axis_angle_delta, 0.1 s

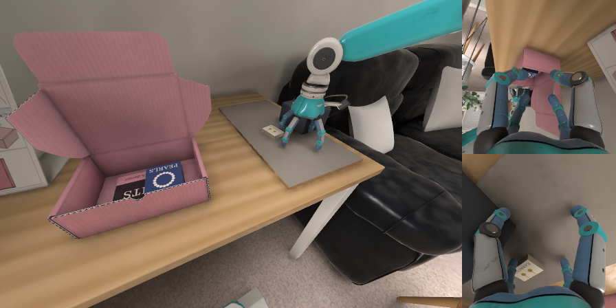R 431 -414 772, 1 -1 -100, -15 99 -1, 118, tips 0 -64 125, 68 0 123, 0 67 123, -68 0 123. L 389 259 906, 25 -60 -76, 46 76 -45, 50, tips 0 32 123, 31 0 123, 0 -32 123, -32 0 123. Base. Head -26 39. Camera 153 -38 1036, 69 -34 -63, -44 -90 0

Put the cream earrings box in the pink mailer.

right position: -1.3 0.7 1.8; rotation: 0.40 0.37 0.84 1.6; gripper: 11.4; thumb: 0.0 0.3 0.1; index: -0.2 0.0 0.0; middle: 0.0 -0.2 0.0; ring: 0.2 0.0 0.0
left position: 0.0 0.0 0.0; gripper: 5.0; thumb: 0.0 0.0 0.0; index: 0.1 0.0 0.0; middle: 0.0 0.0 0.0; ring: 0.0 0.0 0.0
base: 0.0 0.0 0.0
head: 0.1 0.0
